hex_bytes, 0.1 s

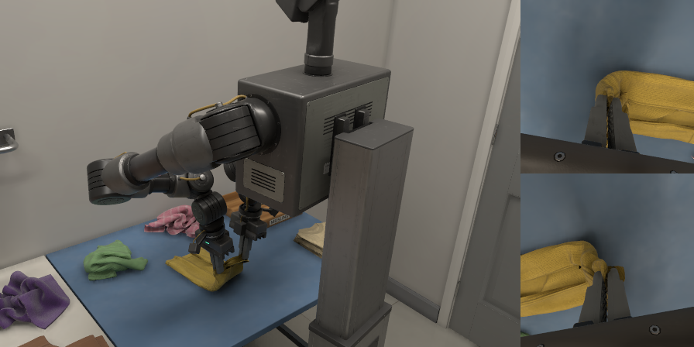R -16 857 1292, -11 99 -11, 72 0 -70, 4. L -88 858 1218, 11 99 11, -72 1 70, 4. Base. Camera 1755, 2 41 91, 100 -4 0

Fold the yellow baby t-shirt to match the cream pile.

7F27A07B67DD7F9805FFF7F18647B182C7FF7F9FA6800800800
